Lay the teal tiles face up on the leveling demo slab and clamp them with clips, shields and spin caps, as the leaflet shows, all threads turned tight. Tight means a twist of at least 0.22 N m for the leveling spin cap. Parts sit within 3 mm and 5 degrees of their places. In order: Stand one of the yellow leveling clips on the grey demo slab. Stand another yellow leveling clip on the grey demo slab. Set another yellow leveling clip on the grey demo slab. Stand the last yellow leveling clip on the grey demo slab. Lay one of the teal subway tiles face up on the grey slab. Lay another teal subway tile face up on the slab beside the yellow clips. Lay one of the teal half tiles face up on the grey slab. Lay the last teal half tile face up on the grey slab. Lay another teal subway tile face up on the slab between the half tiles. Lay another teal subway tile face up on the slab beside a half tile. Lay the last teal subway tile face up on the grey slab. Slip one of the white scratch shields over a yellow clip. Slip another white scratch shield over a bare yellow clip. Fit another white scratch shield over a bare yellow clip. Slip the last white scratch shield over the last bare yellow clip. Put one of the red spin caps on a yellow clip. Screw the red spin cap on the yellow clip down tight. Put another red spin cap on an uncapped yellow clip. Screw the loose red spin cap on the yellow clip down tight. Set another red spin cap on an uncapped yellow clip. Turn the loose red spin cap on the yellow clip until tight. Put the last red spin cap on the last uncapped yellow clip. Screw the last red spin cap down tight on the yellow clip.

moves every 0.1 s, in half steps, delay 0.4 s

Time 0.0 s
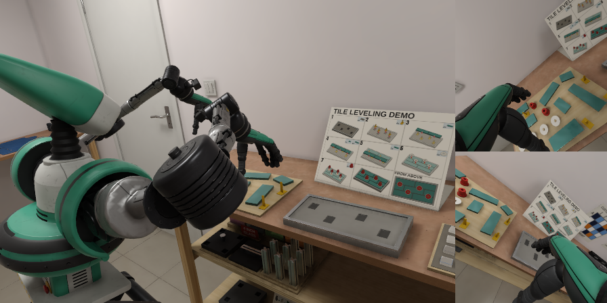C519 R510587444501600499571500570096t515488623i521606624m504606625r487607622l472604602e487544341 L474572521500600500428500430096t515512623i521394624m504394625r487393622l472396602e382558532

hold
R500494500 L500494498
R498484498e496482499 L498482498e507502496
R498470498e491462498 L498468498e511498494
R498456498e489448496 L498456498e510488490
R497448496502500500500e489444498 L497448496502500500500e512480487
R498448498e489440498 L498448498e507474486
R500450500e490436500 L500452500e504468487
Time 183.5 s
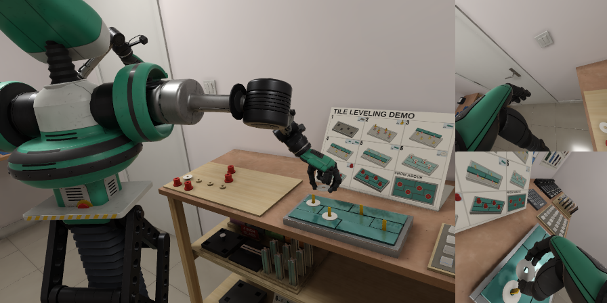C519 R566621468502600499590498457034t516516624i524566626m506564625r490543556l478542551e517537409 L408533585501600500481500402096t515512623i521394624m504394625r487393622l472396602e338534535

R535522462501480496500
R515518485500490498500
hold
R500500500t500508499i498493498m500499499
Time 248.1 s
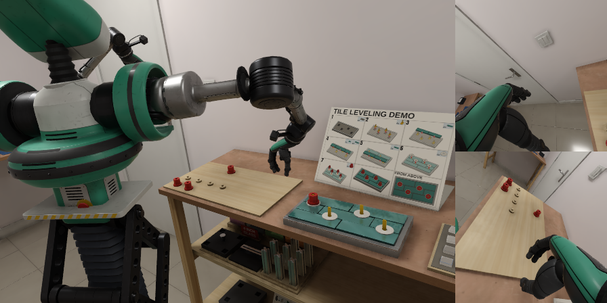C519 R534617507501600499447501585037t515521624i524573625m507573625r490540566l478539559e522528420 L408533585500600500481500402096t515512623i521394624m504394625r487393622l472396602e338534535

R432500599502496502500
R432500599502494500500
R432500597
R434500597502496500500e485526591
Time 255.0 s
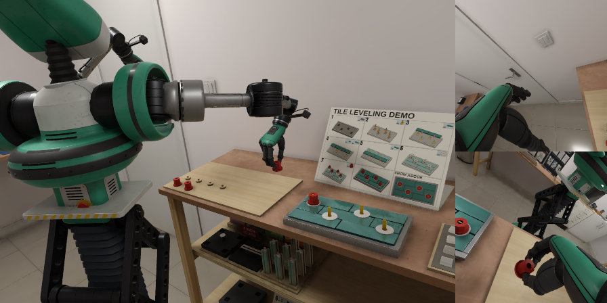C519 R534613513502600499424501435018t514530624i524565625m506560625r490543556l478542551e522543459 L408533585501600500481500402096t515512623i521394624m504394625r487393622l472396602e338534535

R543504398496442499500
R540504396496440499500t504519494m500493497
R540504392496442499500
R538502394496442499500e484464411
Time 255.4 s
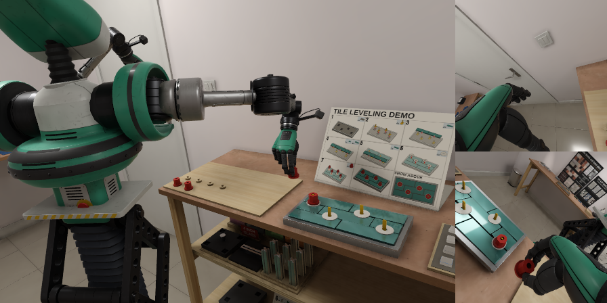C519 R545614493503600500457501410018t514530624i524565625m506560625r490543556l478542551e525539446 L408533585501600500481500402096t515512623i521394624m504394625r487393622l472396602e338534535

R536504397496444499500
R534510405498448498500
R523520432496464499500
R511528465496482501500
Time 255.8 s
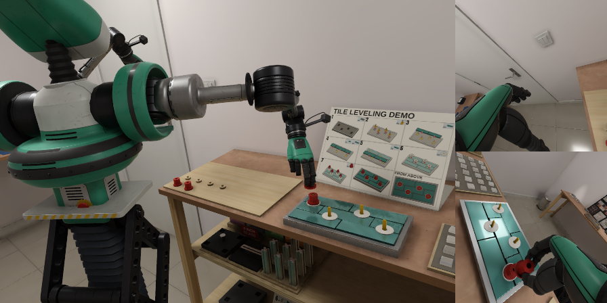C519 R553615472504600498497498400018t515530624i524565625m506560625r490543556l478542551e524531429 L408533585500600500481500402096t515512623i521394624m504394625r487393622l472396602e338534535

R504524491498494500500
hold
hold
hold
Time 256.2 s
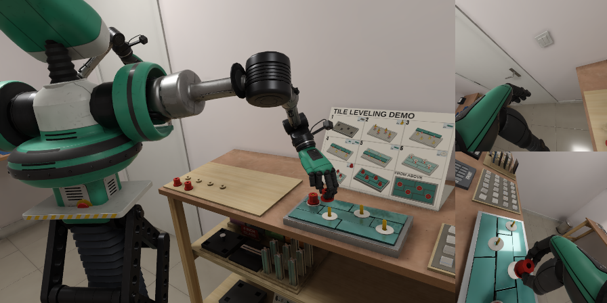C519 R559617453505600497532496405018t515530624i524565625m507560625r490543556l478542551e519525414 L407533585501600500481500402096t515512623i521394624m504394625r487393622l472396602e338534535

R498500498502500500500
R498502498504500501500
R500504498
R500504498
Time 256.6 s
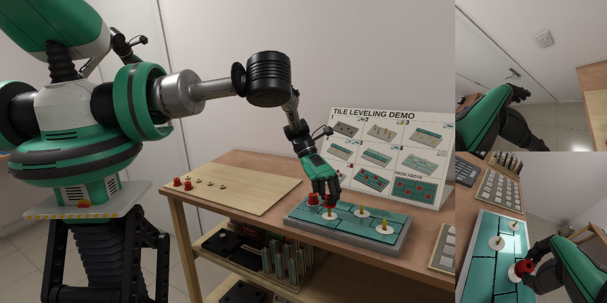C519 R560620452504600497534495406018t515530624i524565625m507560625r490543556l478542551e520525415 L408533585500600500481500402096t515512623i521394624m504394625r487393622l472396602e338534535

R500508500t502520493i498488496
R500510500
R500514500
R498516500
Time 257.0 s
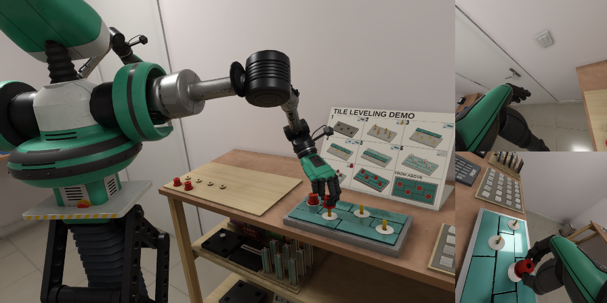C519 R560620452504600499534497406018t515530624i524565625m507560625r490543556l478542551e519524414 L407533585500600500481500402096t515512623i521394624m504394625r487393622l472396602e338534535

R498514500
R500512498
R500508500
R500506500
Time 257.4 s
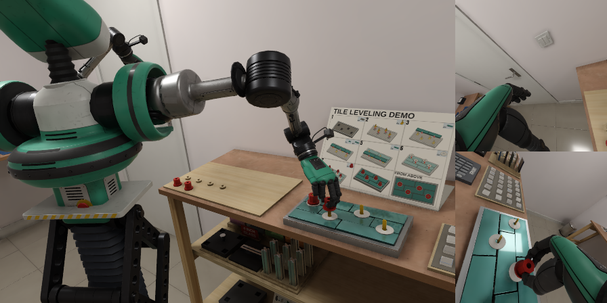C519 R560623452504600498534497406018t515530624i524565625m507560625r490543556l478542551e520525415 L408533585500600500481500402096t515512623i521394624m504394625r487393622l472396602e338534535

hold
hold
hold
R500500502500548500500
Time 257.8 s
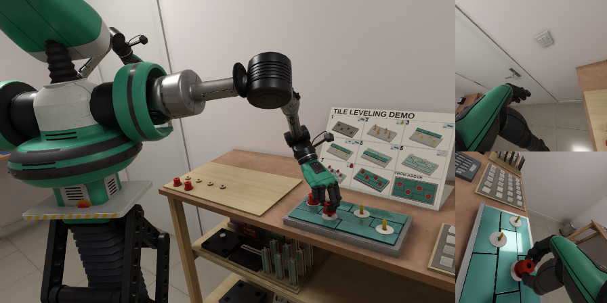C519 R560625451504600498534497406018t515530624i524565625m507560625r490543556l478542551e520526417 L408533585500600500481500402096t515512623i521394624m504394625r487393622l472396602e338534535

R501500506500596500500
R502500510500620500500
R504502507500622500500
R505500505500622502500
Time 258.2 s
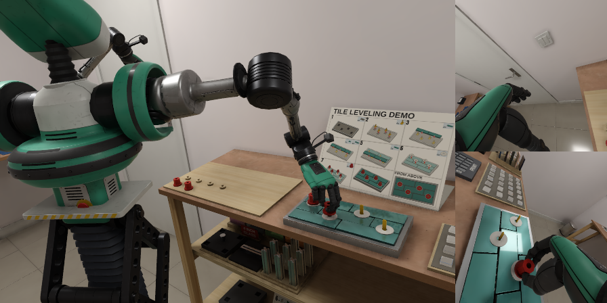C519 R560626451504600498532497405018t515530624i524565625m507560625r490543556l478542551e521526417 L407533585500600500481500402096t515512623i521394624m504394625r487393622l472396602e338534535

R507500503500622502500
R507500503500622500500
R506502501502622500500
R508502498502622500500
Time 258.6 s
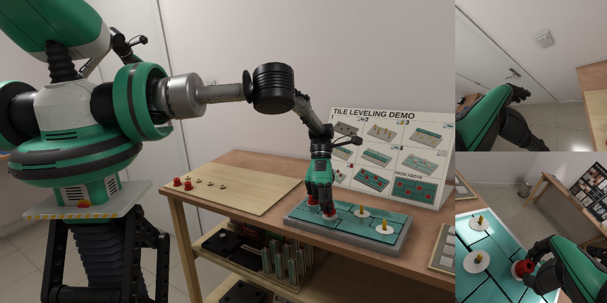C519 R560626453503600496452498412018t513530624i524565625m507561625r490543556l478542551e523532426 L408533585500600500481500402096t515512623i521394624m504394625r487393622l472396602e338534535

R507500496502622500500t505519494i498487496
R507500495500622500500e493482453 Le502500500
R507500493502624500500
R505502493502624500500
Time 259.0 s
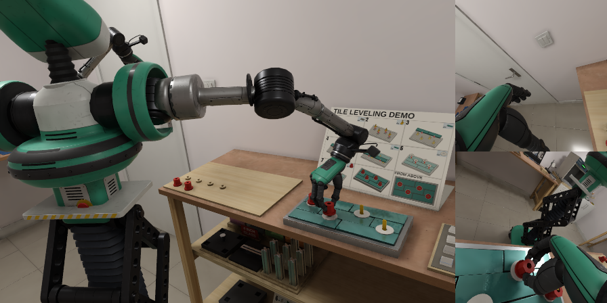C519 R561626453499600496402498478018t513530624i524565625m507561625r490543556l478542551e524535432 L408533585501600500481500402096t515512623i521394624m504394625r487393622l472396602e338534535

R504500489500624500500
R502500489500622500500
R500500490502624498500e451448410
R496500491502624498500
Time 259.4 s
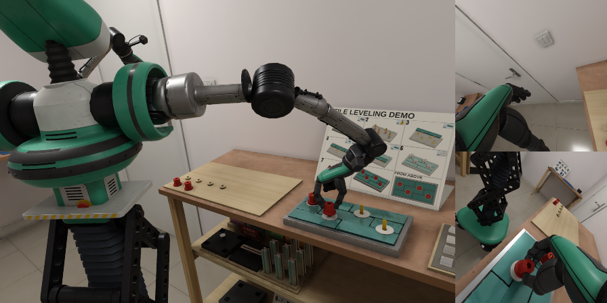C519 R562626453497600498420499560018t514530624i524565625m507561625r490543556l478542551e523532424 L407533585501600500481500402096t515512623i521394624m504394625r487393622l472396602e338534535

R494500491502624498500
R495502493500622500500
R493502493500616500500t504515496i498490497m499495498
R493500495500578500500t501505499i499497499m500498499
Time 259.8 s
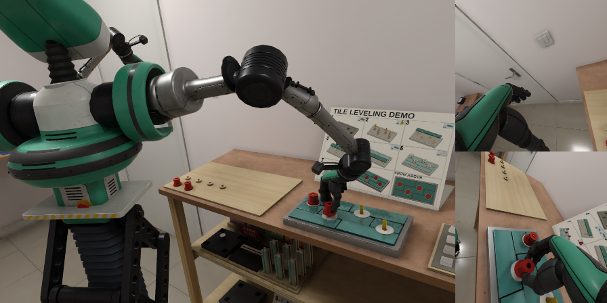C519 R563626452497600501493499600018t514530624i524565625m507561625r490543556l478542551e516522408 L407533585501600500481500402096t515512623i521394624m504394625r487393622l472396602e338534535

R496500499500538500500t500499500i500501500m500501500
R500500500498508500500t500499500i500501500
R500498500498496500500t500498500i500502500m500502500
Rt501498500i500502500m500502500
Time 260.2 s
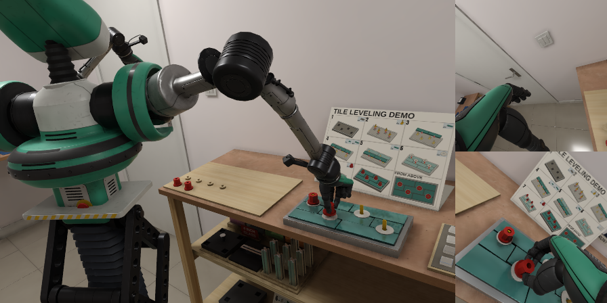C519 R562627451500600504568498573018t514530624i524565625m506561625r490543556l478542551e507515396 L407533585500600500481500402096t515512623i521394624m504394625r487393622l472396602e338534535

Rt501494500i500506500m500508500r500499501l500499501
Ri500506500m500508500r500499502l500500503
Ri499504500m500507500r500498506l501498505
R500498500500490498500i499500500r500499504l500499503
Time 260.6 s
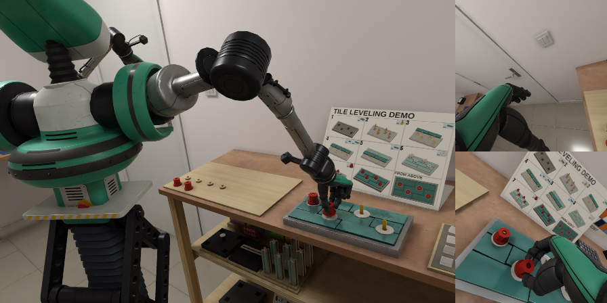C519 R562626450500600503573498569023t514528624i525568625m507563625r490543556l478542551e506515395 L408533585500600500481500402096t515512623i521394624m504394625r487393622l472396602e338534535

R501498506497452496500r500497504l501498505
R500498510495410495500r500498503
R500498508495388495500r500499503l501499503e532512538
R501500504498384498500r500500502l500500502e537532542
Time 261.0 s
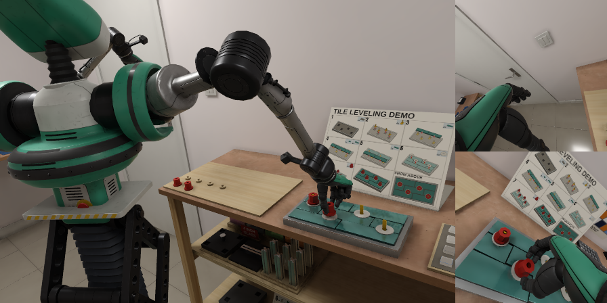C519 R562626450500600503572498569035t515522624i524573625m507571625r490541560l478541555e506514395 L407533585500600500481500402096t515512623i521394624m504394625r487393622l472396602e338534535

R500500502498382500500r500500502
R498500502498382500500r500500502
R498500502498382500500r500501501
R498500502498384500500r500501501
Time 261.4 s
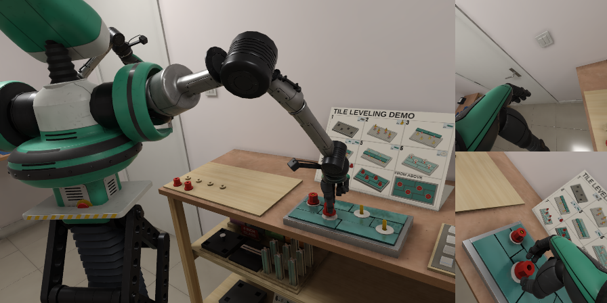C519 R562626452502600500519500598035t515522624i524572625m507572625r490539564l479539559e510515400 L407533585501600500481500402096t515512623i521394624m504394625r487393622l472396602e338534535

R498500502498384500500
R498500502498382500500
R496500501498382500500
R496500501498382500500
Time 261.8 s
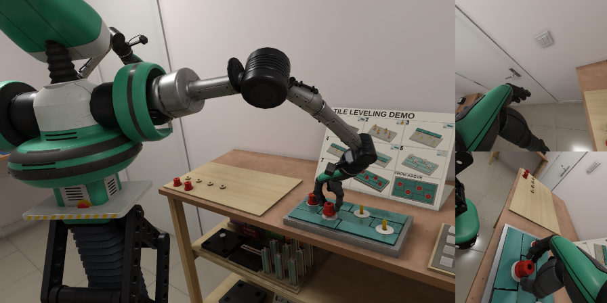C519 R562626452502600500440501580035t515522624i524572625m507572625r490540565l478539560e518523412 L408533585500600500481500402096t515512623i521394624m504394625r487393622l472396602e338534535

R498500498498384500500
R498500500498384500500
R498500500498382498500
R498498500500382498500
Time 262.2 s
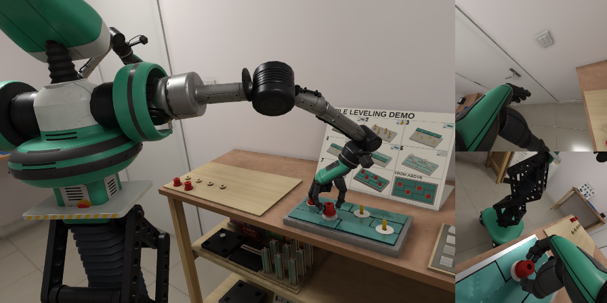C519 R561626452501600501401501511035t515522624i524572625m507572625r490540566l478539560e523531425 L408533585500600500481500402096t515512623i521394624m504394625r487393622l472396602e338534535

R498498500500382498500e497486476
R498498498500382498500t500502500i500498500m500498500
R500500498498382498500t500504500i500496500m500496500
R500498498498390498500i500496500m500496500e488472460
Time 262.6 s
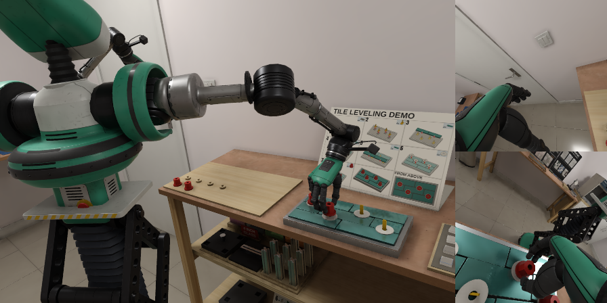C519 R561626452500600500424500435035t515522624i524572625m507572625r490540566l478539560e524533429 L408533585500600500481500402096t515512623i521394624m504394625r487393622l472396602e338534535

R498500502500426500500t500504500i500496500m500496500
R498500502500466500500t500503500i500496500m500496500
R500500500500494500500t500503500i500496500m500496500
R500500500500512500500t500499500i500501500m500501500
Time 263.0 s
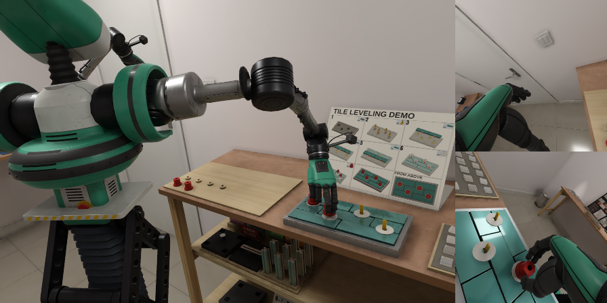C519 R561626452500600499497499400030t515524624i524569625m507569625r490540566l478539560e523529423 L407533585500600500481500402096t515512623i521394624m504394625r487393622l472396602e339535535

R500502502500554500500t501507498i500497499m500498499r500500499l501500499
R501502504500596500500t502515496i499493498m499495498r500500497l501500497
R503502504502620500500t502521494i499489497m499490497
R503500504502626500500i498489497r500500497
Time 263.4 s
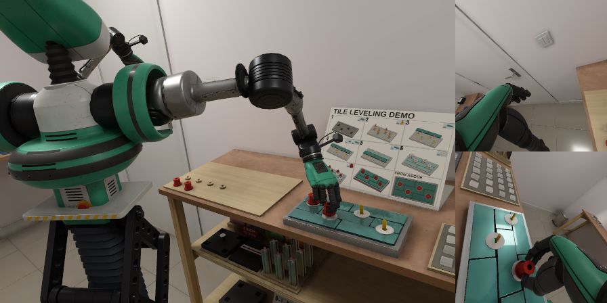C519 R560626452500600499520499402024t515527624i524566626m507565625r490540566l478539560e522527420 L407533585500600500481500402096t515512623i521394624m504394625r487393622l472396602e338534535

R502500502500626502500i498488497m500492497r500500497l500500498
R502500502500626502500m500492497l501500498
R504500501502626500500r500500497l501501498
R504500499502624500500t504518494r500500497l500501498
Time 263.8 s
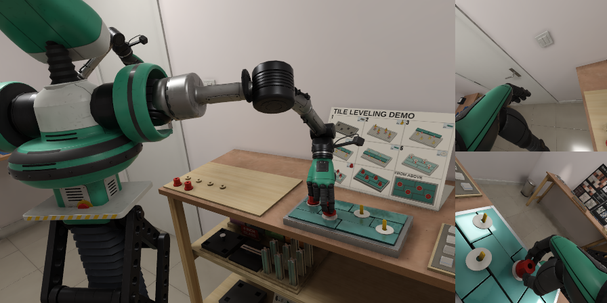C519 R561626452501600500456500410019t514530623i524566625m506563624r490540563l479539557e523531426 L408533585500600500481500402096t515512623i521394624m504394625r487393622l472396602e338535535

R504500497502624500500
R504500497502626500500r500501497l500500498e490474451
R504500497504626499500
R503500495504626499500t504518494l500501498e474458422
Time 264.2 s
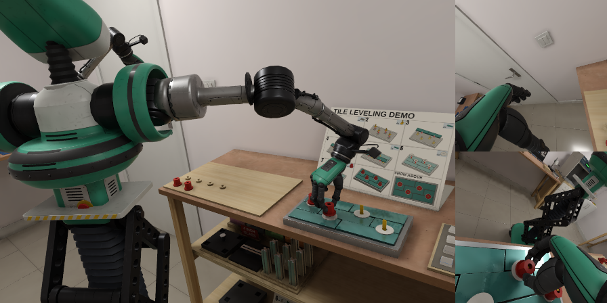C519 R561626453501600499403501477019t513530623i524565625m506563624r491540560l479540555e524534430 L408533585501600500481500402096t515512623i521394624m504394625r487393622l472396602e338535535

R501500494502626500500t504515496i498490497m500494498r499501499
R499500496502626500500t504517495i498489497m500493497
R499502496502626500500t504518494i498488496r499502499l500501499
R497500496502626500500
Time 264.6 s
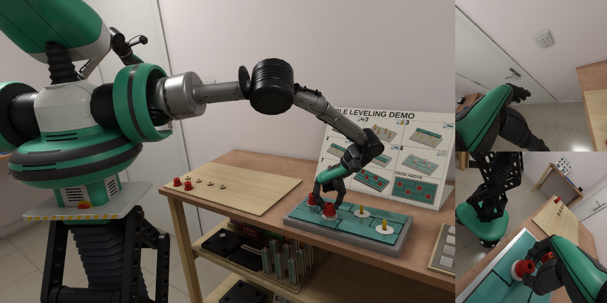C519 R562626452501600500420501560019t514530623i524565625m506563624r491541557l479540552e522530421 L407533585501600500481500402096t515512623i521394624m504394625r487393622l472396602e338535535

R497500496502626500500
R497502496502624500500
R496502499502624500500
R496502499500624500500e474516462
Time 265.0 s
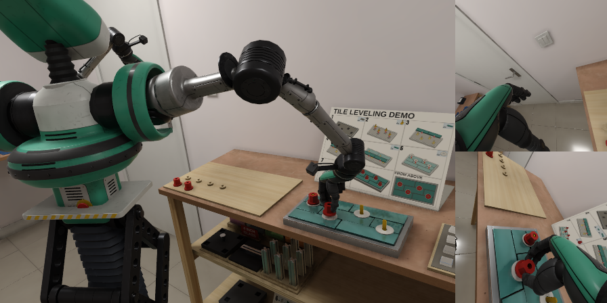C519 R562627452501600499496501600019t515530624i524565625m506562624r490542556l478542551e515520407 L407533585500600500481500402096t515512623i521394624m504394625r487393622l472396602e338534535

R494502501500624500500
R496502501500624500500
R496502503498626500500
R496502503498618500500t503514496i499492498m500495498
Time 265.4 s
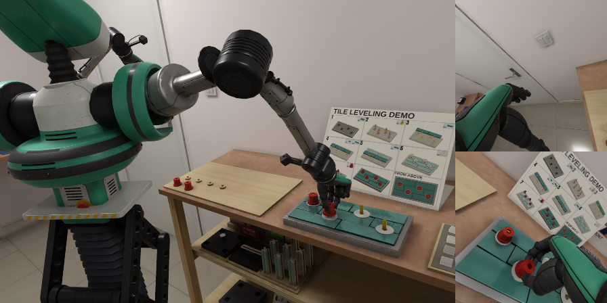C519 R561627451501600500574499567019t515530624i524565625m506562624r490543556l478542551e507514397 L407533585501600500481500402096t515512623i521394624m504394625r487393622l472396602e338534535

R498502502498580500500t501505499i500497499m500498499
R500500502498536500500t500499500i500501500m500501500
R502498502498506500500t500499500m500501500
R502498502498494500500t500498500i499502500m500502500
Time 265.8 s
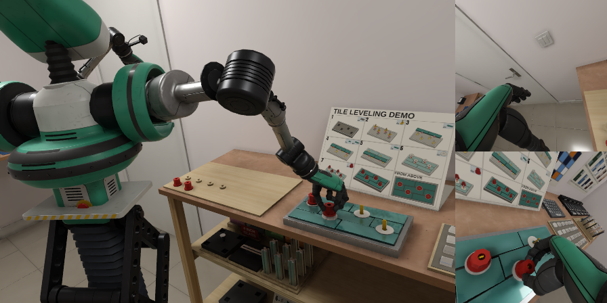C519 R561627451500600500599500485019t515530624i524565625m506562624r490543556l478542551e507522395 L407533585501600500481500402096t515512623i521394624m504394625r487393622l472396602e338534535

Rt501498500i500502500m500502500
Rt501495500i500506500m500506500r500499501l500499501
Rt501495500i500504500m500506500r500497503
Rm500505501r500498506l501498505
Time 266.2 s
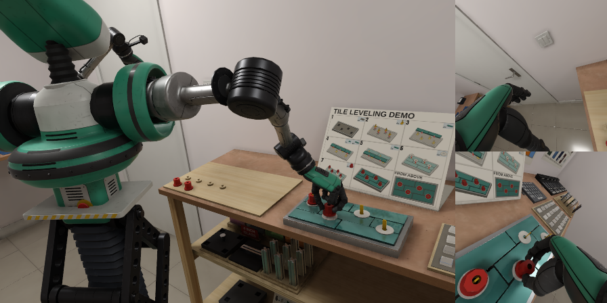C519 R561627451500600500592500461022t514528624i524566625m507564624r490543556l478542551e511526399 L408533585500600500481500402096t515512623i521394624m504394625r487393622l472396602e338534535

R500498500500492498500m500503501l501499503
R500498500500454498500r500500503l501499506
R502498498500412500500r500500502
R502498498500386500500r500500502l500499504
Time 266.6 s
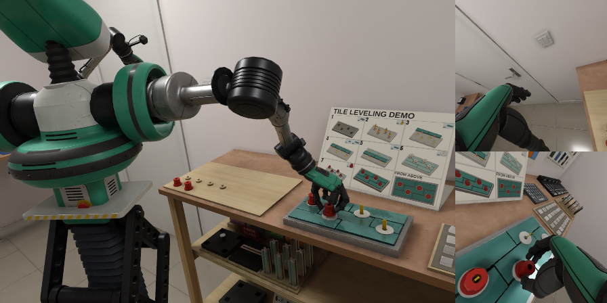C519 R561627451500600499593500463033t515523624i524571625m507570624r490541558l478541552e511526399 L408533585500600500481500402096t515512623i521394624m504394625r487393622l472396602e338534535

R502498498500380500500r500500502l500500502
R502498500500378500500r500500502l500500501
R502498502502380500500r500500502
R500498502502380500500r500500502
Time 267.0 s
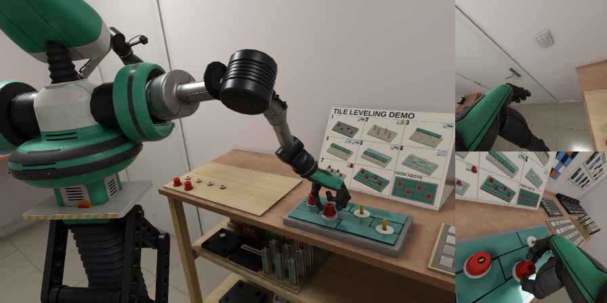C519 R561627451501600499600499502034t515522624i524571625m507572625r490540562l479540558e508522396 L408533585500600500481500402096t515512623i521394624m504394625r487393622l472396602e338534535

R500498502500380500500
R500500502500378500500
R500500502500378500500e540540547
R500500500500380500500
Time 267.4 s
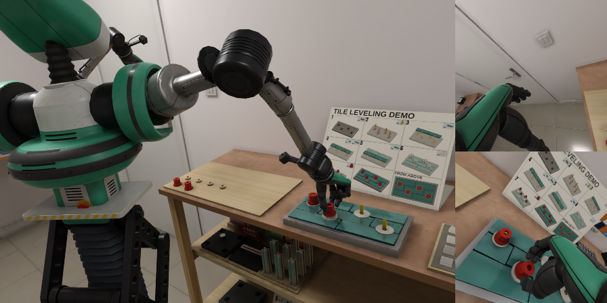C519 R562627452502600499565500576035t515522624i524571625m507572625r490540565l478539559e507514397 L407533585501600500481500402096t515512623i521394624m504394625r487393622l472396602e338534535

R498500500498380500500
R498500502498380500500
R498500502498380500500
R496500503498380500500
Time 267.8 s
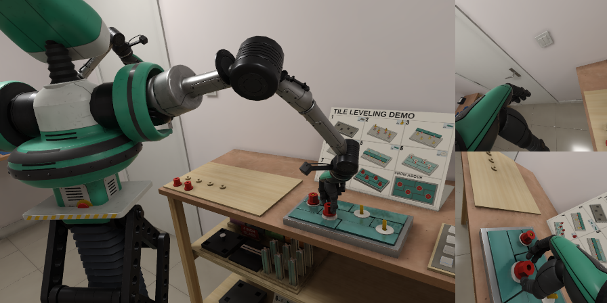C519 R562626452503600500486500599035t515522624i524571625m507572625r490540566l478539559e514517406 L408533585501600500481500402096t515512623i521394624m504394625r487393622l472396602e338534535

R496500501496380501500
R496500501496380501500
R498500498498378500500t500501501i500498500m500497500
R498500500498378500500t500507501i500496500m500495500
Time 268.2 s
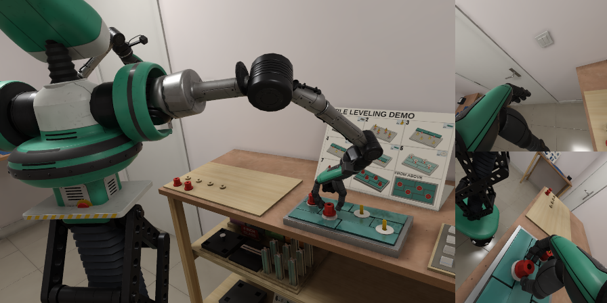C519 R562626452502600501417501555035t515522624i524571625m507572625r490540566l478539559e521527419 L408533585500600500481500402096t515512623i521394624m504394625r487393622l472396602e338534535

R498498500498386500500t500504500i500496500m500495500
R498498502498422500500t500505500i500496500m500495500
R500498500498464498500t500505500i500496500m500495500
R500500500498494498500t500504500i500496500
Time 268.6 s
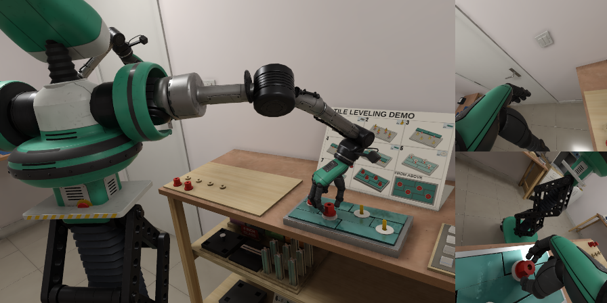C519 R561626452501600501403501475033t515522624i524570625m507570625r490540566l478539559e524533429 L408533585500600500481500402096t515512623i521394624m504394625r487393622l472396602e338534535

R500502500500512500500t500506498i499497499m500498499r500500499
R500502500500550502500t501514495i499494498m499495497r500500497l501500498
R502502500500590500500t502518494i499492497m499493496
R504502501500612500500t503518494i499491497r500500497l501501497
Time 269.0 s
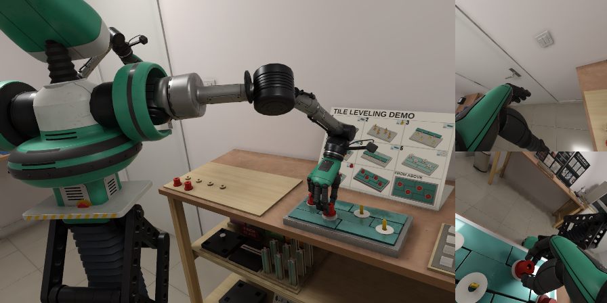C519 R561626453501600500424501434023t515528625i524567626m507564625r490540566l478539559e524533429 L407533585500600500481500402096t515512623i521394624m504394625r487393622l472396602e338534535

R504500499502618500500i498490497m500493497r500500497
R504500499502618500500t504518494i498489497m500492497l501500498e494482460
R504500497502618500500r500500497l500500498
R504500497502618500500l500500498
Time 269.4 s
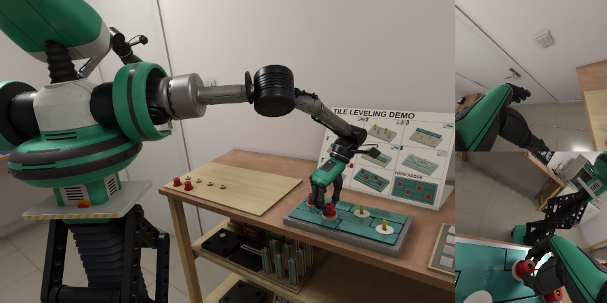C519 R561627453501600500404501471019t514530623i524566625m506563624r490540563l479540558e524534430 L408533585500600500481500402096t515512623i521394624m504394625r487393622l472396602e338534535

R503498495502618500500e476452431
R501500496502618500500r500501497l500501498
R499500496504620499500
R497500496502620500500
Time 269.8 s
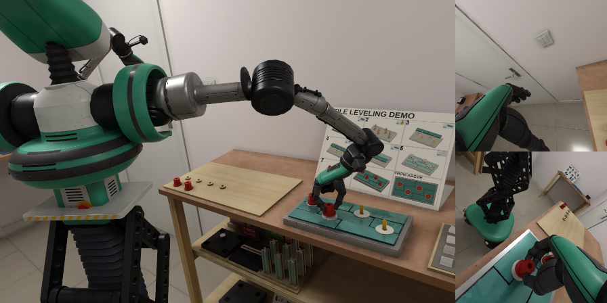C519 R562627453501600499414501551018t514531623i524566625m506562624r490540560l479540555e523531424 L407533585500600500481500402096t515512623i521394624m504394625r487393622l472396602e338535535

R497500496502618500500m500493498r500501499l500501498
R498500498502616500500
R498500498502618500500
R496502499500618500500t504518494r500501499
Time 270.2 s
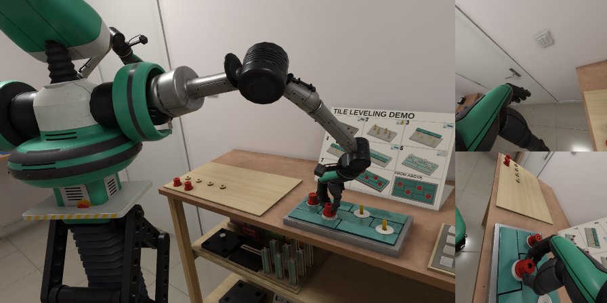C519 R562627452501600500479501598018t514531623i524566625m506562624r490541557l478541553e517521411 L408533585500600500481500402096t515512623i521394624m504394625r487393622l472396602e338534535

R496502499500618500500e467528449
R494502501500616500500
R495502503500616500500
R495502503500616500500
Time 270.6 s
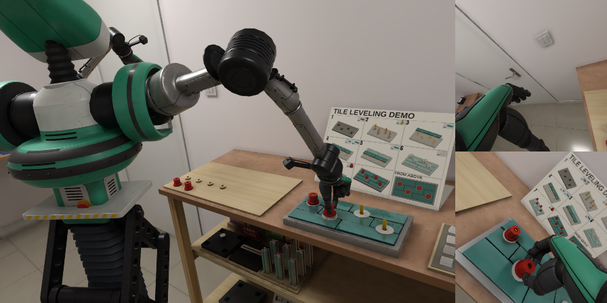C519 R562627451501600500558500581018t514530623i524565625m506562624r490541557l478542551e509514400 L407533585500600500481500402096t515512623i521394624m504394625r487393622l472396602e338534535

R496504503498618500500
R497504505498618500500
R497504507498618502500
R497504507498616502500
